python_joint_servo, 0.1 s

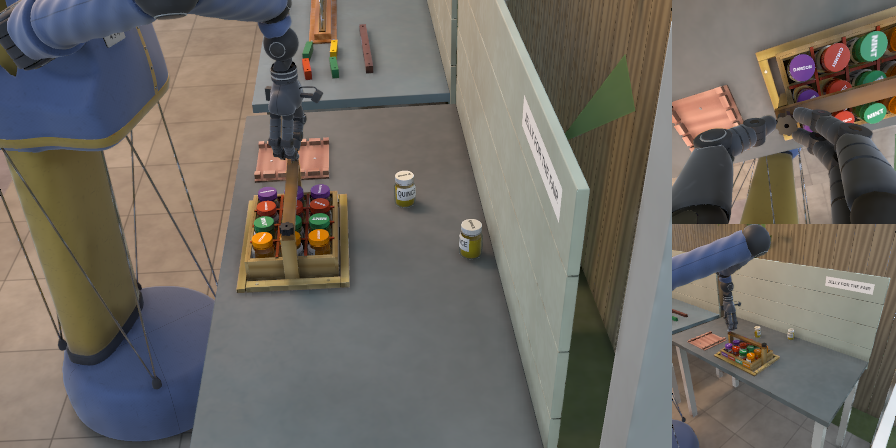R joints 116 28 -119 128 -64 9 -80, 582 -85 174, 0 0 -100, -7 -100 0, 21, tips 0 -21 176, 15 21 177, -15 22 177. Torso joints 695. Base. Camera 1214 -1734 1185, -25 78 -58, 96 27 -6
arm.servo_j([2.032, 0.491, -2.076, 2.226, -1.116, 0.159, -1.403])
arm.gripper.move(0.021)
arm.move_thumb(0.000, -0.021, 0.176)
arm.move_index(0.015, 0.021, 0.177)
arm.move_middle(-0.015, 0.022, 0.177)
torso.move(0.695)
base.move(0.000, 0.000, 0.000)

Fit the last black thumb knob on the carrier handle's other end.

arm.servo_j([2.028, 0.489, -2.077, 2.225, -1.115, 0.157, -1.402])
arm.gripper.move(0.006)
arm.move_thumb(0.000, -0.013, 0.173)
arm.move_index(0.015, 0.014, 0.175)
arm.move_middle(-0.015, 0.016, 0.175)
